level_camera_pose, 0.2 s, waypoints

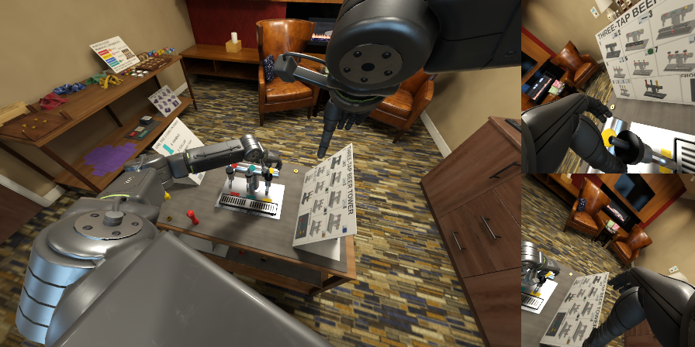R 128 204 258, 0 100 0, 49 0 87, 81, tips 13 -10 103, 18 89 104, 3 90 105, -11 90 102, -24 88 86. L 49 564 482, 0 100 0, -79 0 -61, 62, tips 8 2 103, 20 -72 105, 5 -72 105, -8 -34 55, -18 -33 50. Base. Camera 773, 0 77 64, 100 0 0
R532551315500600500549500587081t500500500i500500500m500500500r500500500l500500500 L512641371500600500421500439062t500500500i500500500m500500500r500500500l500500500 B500500500

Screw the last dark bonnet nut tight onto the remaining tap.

R532551314500600500549500587081 L518641371500600500421500439052t505490501i500501500r500500499l501500499
